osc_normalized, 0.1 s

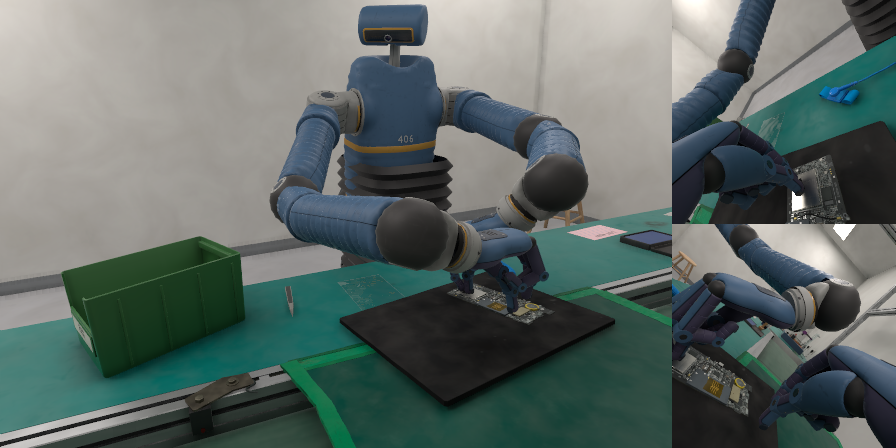R 937 -271 68, -2 50 -87, -3 87 50, 1, tips 16 29 144, 15 57 142, 6 35 83, -9 32 70. L 802 -254 28, -9 -8 -99, 79 61 -12, 0, tips 16 -41 143, 16 -53 142, 6 -34 76, -9 -34 61. Camera 1384 -705 358, -91 32 -28, 34 94 -5

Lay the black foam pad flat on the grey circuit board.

[0.000, 0.000, 0.000, 0.000, 0.000, 0.000, 0.94, 0.000, 0.000, 0.000, 0.000, 0.000, 0.000, 0.000, 0.000, 0.000, 0.000, 0.000, 0.000, -0.002, 0.002, 0.012, 0.000, 0.000, 0.000, 1.00, 0.004, 0.011, 0.001, 0.000, 0.000, 0.000, 0.000, 0.000, 0.000, 0.000, 0.000, 0.000]
